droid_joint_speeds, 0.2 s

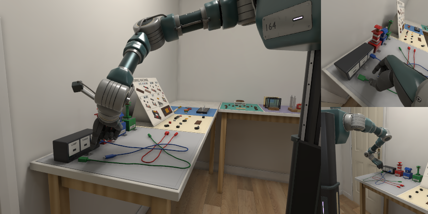R joints 77 29 -121 83 -124 90 9, 554 -240 61, 40 -16 -90, -37 -93 0, 7, tips 15 31 124, 15 62 125, 7 44 74, -10 40 65, -21 39 59. Torso joints 827. Base. Camera 524 428 281, -27 -95 -15, -96 27 1

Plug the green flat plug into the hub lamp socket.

[0.02, 0.02, 0.00, 0.04, 0.00, 0.02, 0.01, 0.92, 0.000, 0.000, 0.000, 0.000, 0.000, 0.000, 0.000, 0.000, 0.000, 0.000, 0.000, 0.000, 0.000, 0.000, 0.000, 0.000, 0.000, 0.000, 0.00]
